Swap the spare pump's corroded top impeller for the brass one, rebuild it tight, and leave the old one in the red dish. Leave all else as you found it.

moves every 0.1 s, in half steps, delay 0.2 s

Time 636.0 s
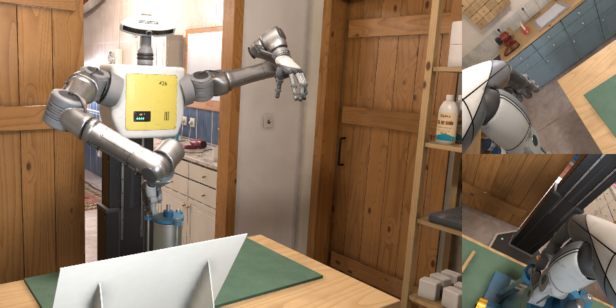C510 R438615618500600500462500592000t518541622i519563622m507548568r489546560e374536608 L546523695500600500444500583104t509510633i525388635m507387635r489387631e551494801

R493502502501578498500t504530483
R493502502501578498500t504530483
R493502502501578498500t504530483
R494502504500578500500t504530483e438490508
R494502504500578500500t504530483
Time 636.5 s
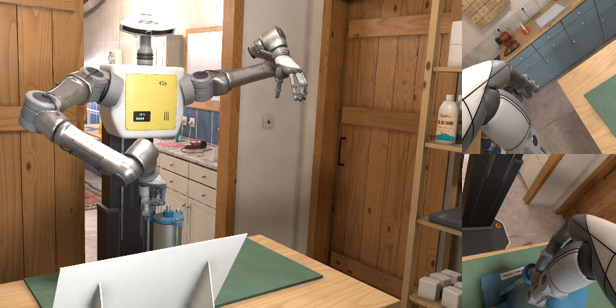C510 R438615617500600500529500596000t518541622i519562622m507548568r489546560e356538609 L546523694500600500444500583104t509510633i525388635m507387635r489387631e551494801

R494502504501576498500t504531483i505476485
R496502505501564498500t504531482
R495502507503534499500t504531482
R497502508t505531482
Rt505531482
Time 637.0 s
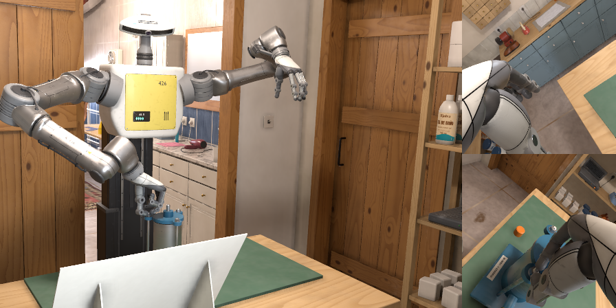C510 R437615617500600499582501558000t518540622i519562622m507548568r489546560e340533611 L546523694500600500444500583104t509510633i525388635m507387635r489387631e551494801

R497502508500502500500t505531482
Rt505531482
Rt505531482
R497502508500508500500t505531482
R497502508500526500500t505531482
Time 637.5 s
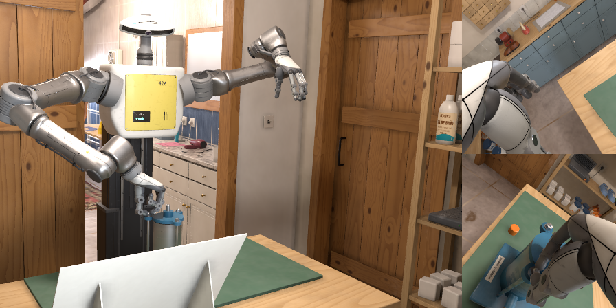C510 R437615617500600500585500553000t518541622i519562623m507548568r489546560e339533611 L546523694500600500444500583104t509510633i525388635m507387635r489387631e551494801

R497502508500542500500t505531482
R497502508500548500500t505531482
R497502508500548500500t505531482
R497502508500544500500t505531482
R499502508500534500500t505531482
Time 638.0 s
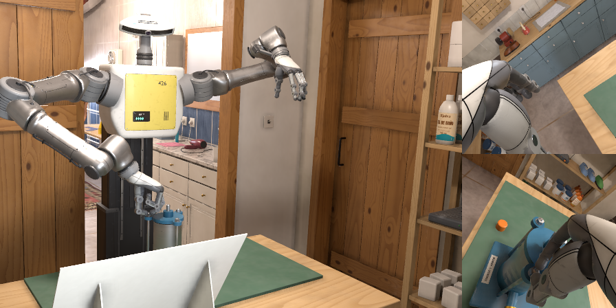C510 R437615617500600500595500531000t518541622i520562623m507548568r489546560e337529612 L546523694500600500444500583104t509510633i525388635m507387635r489387631e551494801

Rt505531482
Rt505531482
Rt505531482
Rt505531482
R499498504t505531482
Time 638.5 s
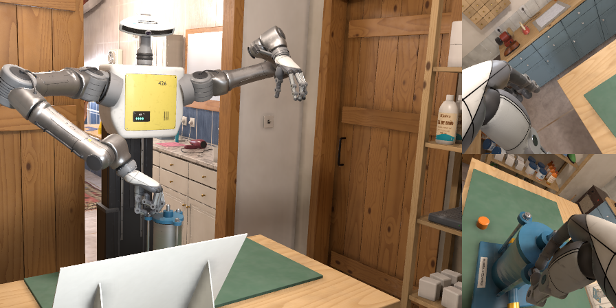C510 R437615617500600500600500508000t518541622i520562623m507548568r489546560e338521611 L546523694500600500444500583104t509510633i525388635m507387635r489387631e551494801

Rt505531482
Rt505531482
Rt505531482
R499498502t505531482
Rt506530482
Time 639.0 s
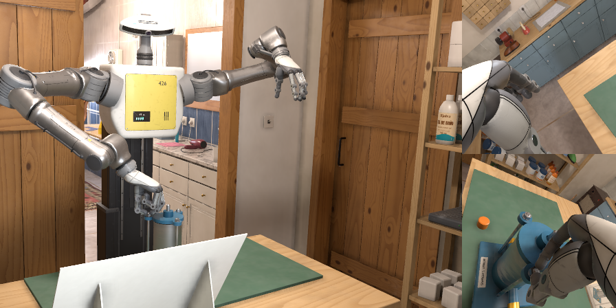C510 R437615617500600500600500508000t518541623i520563623m507548568r489546560e338521611 L546523695500600500444500583104t509510633i525388635m507387635r489387631e551494801

Rt506530482
hold
R499498504500498500500t504524488i503481489
R501500504500486500500t501509497i501493497
R502504507500468500500t500499500i499500500
R502504507500438500500i500501500
R502504507500410500500t500499500i500502500
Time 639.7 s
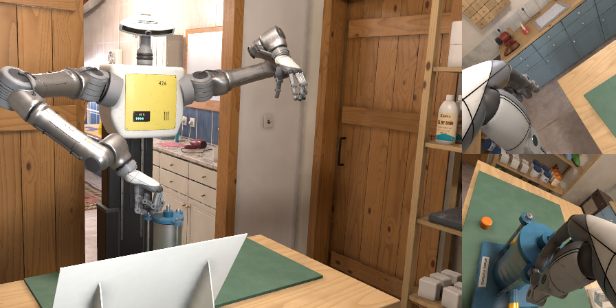C510 R437615617500600500599500515000t518541623i520563623m507548568r489546560e338522611 L546523694500600500444500583104t509510633i525388635m507387635r489387631e551494801

R501504504501396498500t500499500i500502500
R501504503501394498500t500497500i500503500
R503502503500394500500t499496500i499504500
R503498503499394502500i500504500
R501496504499394502500t500497500i500501500
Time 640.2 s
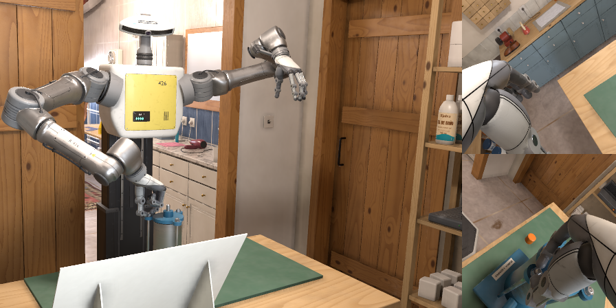C510 R437616618501600500557500582004t517537623i519566623m507548568r489546560e345536610 L546523694500600500444500583104t509510633i525388635m507387635r489387631e551495801

R499496504499394502500i500499500m500500501
R499498504499394502500t500498500m500499506r500498505
R499498504499394504500t500499500m500498508r500499506
R497496503499394504500i499500501m500498508r500499506
R497494503497394503500m500500506r500499506
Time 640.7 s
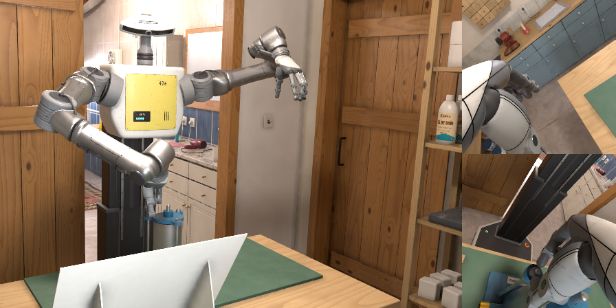C510 R438616618502600501466500594008t517534623i519568623m507547571r489545563e369537608 L546523695500600500444500583104t509510633i525388635m507387635r489387631e551494801

R497494503497394501500m500501504r500499505
R495494502499394502500m500500502
R495498502499396502500m500501502
R495502502497402501500
R499502504497436501500
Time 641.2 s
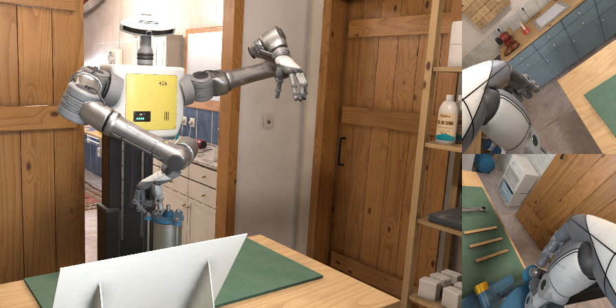C510 R437615618501600501404501528006t517535622i518568624m507546579r489544571e386531609 L547523695500600500444500583104t509510633i525388635m507387635r489387631e551494801

Rm500500501
R501498503499494502500t499495501
R501500503t499494501
Rt499493501
hold
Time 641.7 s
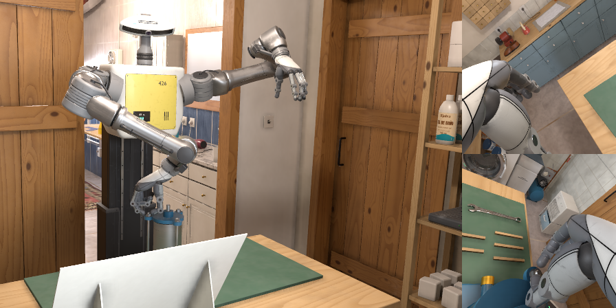C510 R437615619501600500400501491004t518537622i518568624m507547580r489544571e390526609 L546523695500600500444500583104t509510633i525388635m507387635r489387631e551494801

Rt499497501i500497500
Rt500498501i501494500
hold
Rt500498500i501494499
hold
Rt500505499i501494497m500500499
Rt501512496i502488493m500500497r500500497
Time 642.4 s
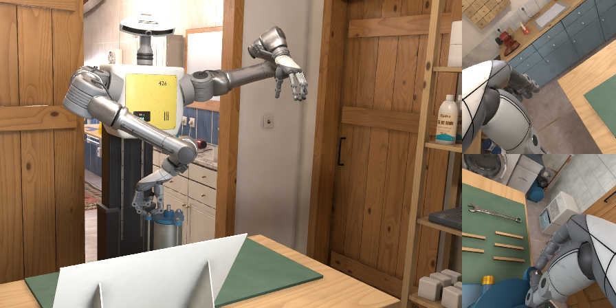C510 R437615619500600500400500490001t518537622i519563624m507547580r489544571e390527609 L546523695500600500444500583104t509510633i525388635m507387635r489387631e551494801

Rt502519493i504482489m500500496
Rt501518493r500500497
Rt502518493m500500497r500500497
Rt502518493m500500497r500500497
Rt502518493m500500497r500500497
R497500501t502518493i504482491m500500497r500501497
